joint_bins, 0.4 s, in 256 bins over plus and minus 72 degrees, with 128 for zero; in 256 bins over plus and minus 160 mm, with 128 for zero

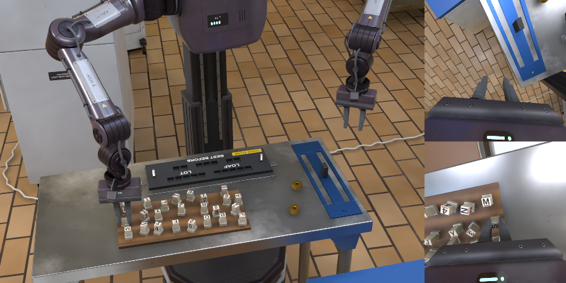R joints 88 65 -123 83 -56 3 -54, 450 -444 37, 0 0 -100, -29 -96 0, 15. L joints 102 63 -123 113 -67 -4 -85, 405 295 120, 0 0 -100, -68 -73 0, 34. Torso joints 876. Base. Camera 1735 -615 1118, -79 27 -55, 35 94 -4

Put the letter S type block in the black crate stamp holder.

134 132 130 133 120 127 128 0 128 128 128 128 128 128 128 79 128 128 128 128
